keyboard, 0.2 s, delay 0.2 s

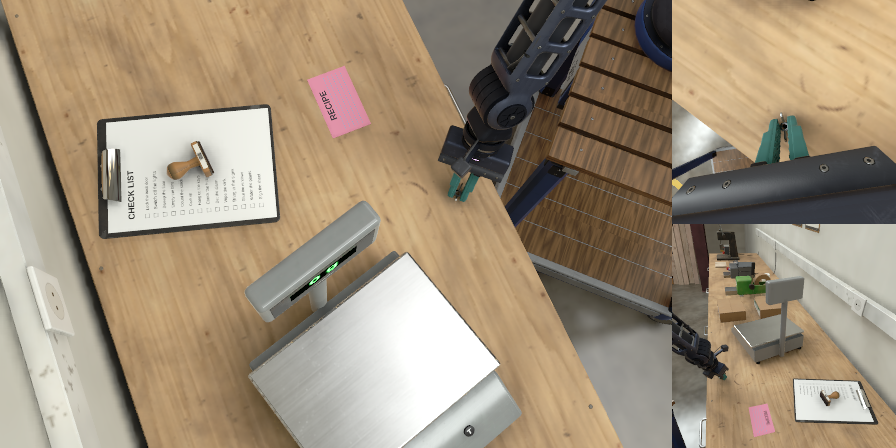R 226 1197 382, -15 91 -39, -94 0 35, 12. Camera 2115, 1 97 26, 100 -1 0

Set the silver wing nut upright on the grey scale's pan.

> r26 x5
